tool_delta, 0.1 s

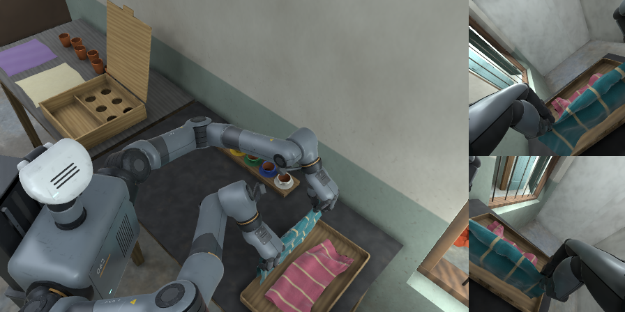R 97 961 516, 0 100 0, 72 0 -70, 0, tips 16 34 122, 23 46 123, 6 46 124, -13 47 121. L 254 955 677, 1 100 0, -72 0 70, 0, tips 12 -39 123, 23 -45 123, 6 -49 125, -13 -47 121. Base. Camera 1945, 0 73 68, 100 0 0

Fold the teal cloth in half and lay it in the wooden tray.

R500511517500500501500t505535482i498478488m500490494r500500500 L501488516500500501500t511459477i498521488m500514492r499499500 B500500500
